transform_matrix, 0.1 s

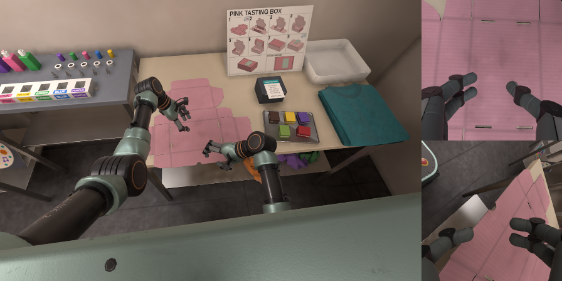R 423 -52 51, 20 63 -75, 50 59 63, 45, tips 0 -32 130, 12 30 130, -12 30 130. L 599 35 63, 0 -43 -90, -100 1 0, 42, tips 0 30 146, 12 -29 147, -12 -29 147. Base. Camera 120 -9 747, 49 -6 -87, -13 -99 0
right matrix: -0.845 0.496 0.198 0.423 0.497 0.594 0.633 -0.052 0.196 0.633 -0.749 0.051; gripper: 0.045; thumb: 0.000 -0.032 0.130; index: 0.012 0.030 0.130; middle: -0.012 0.030 0.130
left matrix: -0.004 -1.000 -0.005 0.599 -0.901 0.005 -0.435 0.035 0.435 0.003 -0.901 0.063; gripper: 0.042; thumb: 0.000 0.030 0.146; index: 0.012 -0.029 0.147; middle: -0.012 -0.029 0.147
base: 0.000 0.000 0.000

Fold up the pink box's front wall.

right matrix: -0.845 0.495 0.203 0.423 0.500 0.594 0.630 -0.052 0.192 0.634 -0.750 0.048; index: 0.012 0.030 0.131; middle: -0.012 0.030 0.131
left matrix: -0.004 -1.000 0.002 0.599 -0.901 0.003 -0.435 0.034 0.435 -0.004 -0.901 0.061; gripper: 0.032; thumb: 0.000 0.024 0.146; index: 0.012 -0.024 0.147; middle: -0.012 -0.024 0.147
